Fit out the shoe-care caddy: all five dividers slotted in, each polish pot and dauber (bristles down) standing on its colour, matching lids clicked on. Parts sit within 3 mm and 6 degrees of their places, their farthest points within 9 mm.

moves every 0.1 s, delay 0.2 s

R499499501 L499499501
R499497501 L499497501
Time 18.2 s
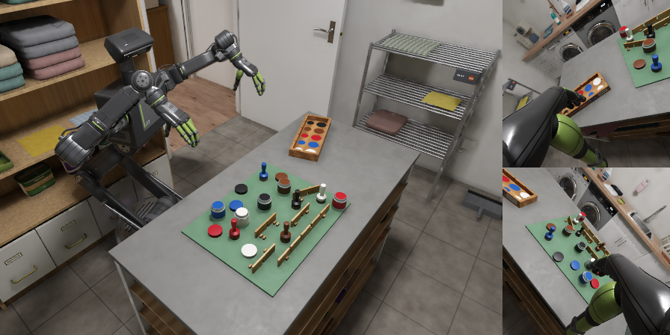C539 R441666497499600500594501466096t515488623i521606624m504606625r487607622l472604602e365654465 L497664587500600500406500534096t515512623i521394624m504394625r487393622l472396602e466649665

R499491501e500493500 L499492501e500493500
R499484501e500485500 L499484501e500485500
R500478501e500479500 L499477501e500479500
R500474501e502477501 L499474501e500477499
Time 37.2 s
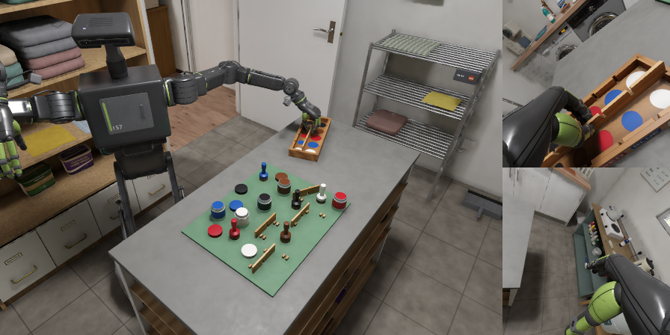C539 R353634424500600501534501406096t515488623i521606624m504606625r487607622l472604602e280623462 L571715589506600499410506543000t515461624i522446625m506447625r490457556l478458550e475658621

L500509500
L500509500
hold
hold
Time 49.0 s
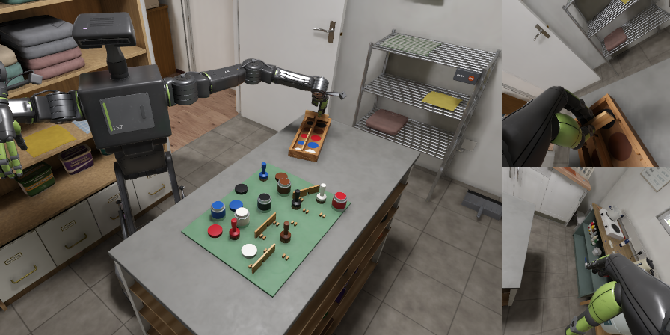C539 R353634424500600501534501406096t515488623i521606624m504606625r487607622l472604602e280623462 L585706609495600508463505407000t515462623i524448625m507448625r490457556l478458551e502647598

hold
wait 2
L499499498
hold
hold
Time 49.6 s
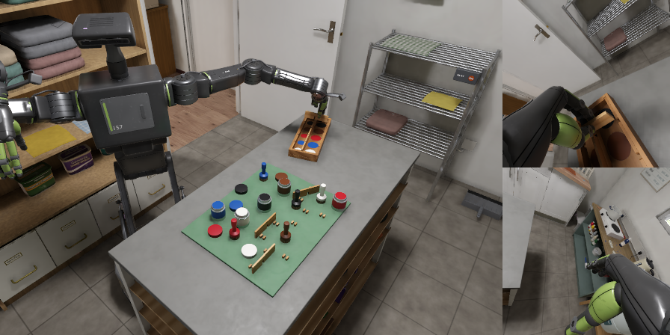C539 R353634424500600501534501406096t515488623i521606624m504606625r487607622l472604602e280623462 L584707609496600508463506407000t515462623i524448625m507448625r490457556l478458551e502647598

hold
L500501499502498501500
L500503499504496501500
L499505498
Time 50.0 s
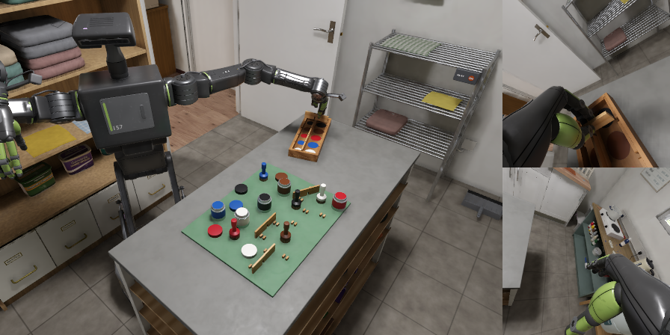C539 R353634424500600501534501406096t515488623i521606624m504606625r487607622l472604602e280623462 L584707609495600508463506407000t515462623i524448625m507448625r490457556l478458551e502647598

L499507499
L499507500
L499505500
L501503499
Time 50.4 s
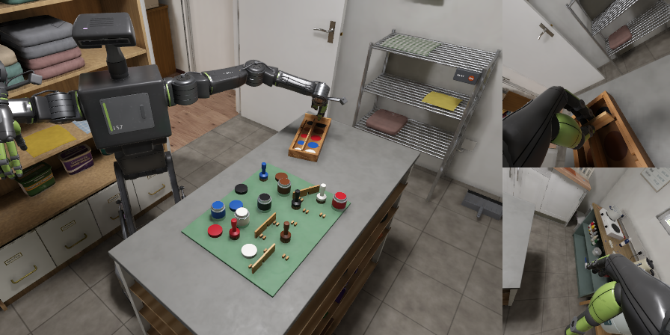C539 R353634424500600501534501406096t515488623i521606624m504606625r487607622l472604602e280623462 L585710608494599511466509406000t515462623i524448625m507448625r490457556l478458551e504648595

L502501498
L501502499499500497500
L499503500498500494500
L497503500498500494500e491504513
